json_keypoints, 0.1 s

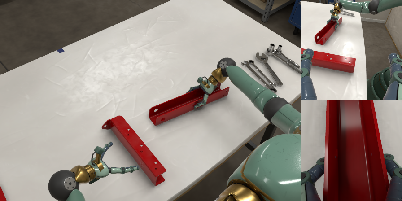R 497 -232 26, 15 71 -69, 98 -19 2, 42, tips 0 -25 96, 0 28 96. L 347 197 235, 4 -97 -26, -100 -5 3, 83, tips 0 50 96, 0 -49 97. Camera -101 535 1043, 50 -47 -73, -64 -76 5
{"right": {"points": [478.9, -317.0, 108.9, 466.8, -226.1, 25.5, 527.8, -238.0, 26.8], "thumb": [0.0, -24.7, 95.8], "index": [0.0, 28.4, 96.5]}, "left": {"points": [341.9, 313.0, 265.6, 295.7, 194.4, 236.6, 398.7, 200.0, 233.1], "thumb": [0.0, 49.7, 96.4], "index": [0.0, -49.4, 96.7]}}

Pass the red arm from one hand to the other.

{"right": {"points": [478.1, -321.0, 110.1, 474.2, -227.2, 31.7, 520.8, -236.4, 32.9], "thumb": [0.0, 9.7, 78.1], "index": [0.0, -20.7, 62.5]}, "left": {"points": [356.4, 288.4, 270.0, 309.3, 171.7, 235.0, 412.4, 176.5, 232.4]}}
